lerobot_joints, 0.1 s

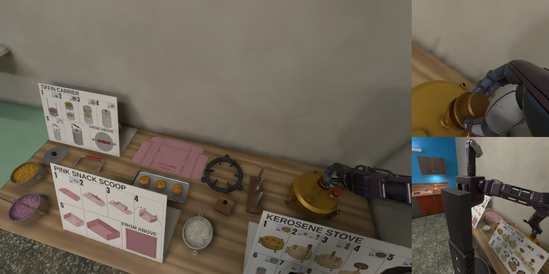R joints 72 78 -126 90 9 -26 110, 395 -476 180, 1 0 -100, 89 -46 0, 30, tips 11 17 105, 20 59 105, 5 60 105, -8 33 49, -18 33 44. Torso joints 924. Base. Camera 125 -11 819, 62 -5 -78, -8 -100 0
{"j1.pos": 71.7, "j2.pos": 77.7, "j3.pos": -126.0, "j4.pos": 90.5, "j5.pos": 9.3, "j6.pos": -26.4, "j7.pos": 110.5, "grip.pos": 37, "thumb_x.pos": 10.7, "thumb_y.pos": 17.2, "thumb_z.pos": 104.5, "index_x.pos": 19.6, "index_y.pos": 59.3, "index_z.pos": 105.0, "middle_x.pos": 5.2, "middle_y.pos": 59.5, "middle_z.pos": 105.0, "ring_x.pos": -7.9, "ring_y.pos": 33.3, "ring_z.pos": 48.5, "little_x.pos": -17.9, "little_y.pos": 33.1, "little_z.pos": 44.1, "t1.pos": 924.2, "forward.pos": 0.0, "left.pos": 0.0, "turn_left.pos": 0.0}

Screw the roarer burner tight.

{"j1.pos": 70.6, "j2.pos": 73.3, "j3.pos": -122.1, "j4.pos": 93.1, "j5.pos": 24.8, "j6.pos": -48.4, "j7.pos": 121.3, "grip.pos": 18, "thumb_x.pos": 14.7, "thumb_y.pos": 33.0, "thumb_z.pos": 100.5, "index_x.pos": 18.6, "index_y.pos": 52.3, "index_z.pos": 103.8, "middle_x.pos": 5.1, "middle_y.pos": 52.8, "middle_z.pos": 103.0, "ring_x.pos": -8.0, "ring_y.pos": 33.8, "ring_z.pos": 48.1, "little_x.pos": -17.8, "little_y.pos": 34.0, "little_z.pos": 43.2, "t1.pos": 924.3, "forward.pos": 0.0, "left.pos": 0.1, "turn_left.pos": 0.0}
